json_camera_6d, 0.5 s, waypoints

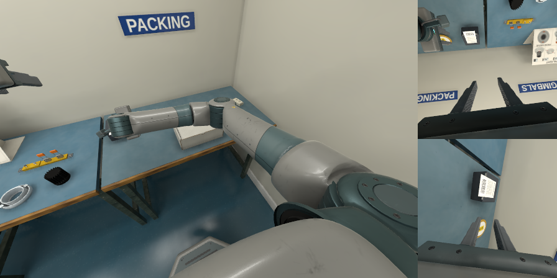R -371 -91 701, -35 -19 92, -24 -93 -28, 38. L -491 -139 367, -42 -27 87, -87 38 -30, 60. Base. Camera 1410, 0 -67 -74
{"right": {"position": [-0.371, -0.091, 0.701], "rotation": [-0.908, 0.314, -0.278, -0.237, -0.931, -0.277], "gripper": 0.038}, "left": {"position": [-0.491, -0.139, 0.367], "rotation": [0.247, 0.884, 0.397, -0.874, 0.380, -0.303], "gripper": 0.060}, "base": [0.000, 0.000, 0.000]}

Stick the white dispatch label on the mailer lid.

{"right": {"position": [-0.475, -0.029, 0.709], "rotation": [-0.910, 0.306, -0.279, -0.196, -0.912, -0.361], "gripper": 0.038}, "left": {"position": [-0.498, -0.142, 0.361], "rotation": [0.243, 0.884, 0.398, -0.874, 0.378, -0.306], "gripper": 0.060}, "base": [0.000, 0.000, 0.000]}
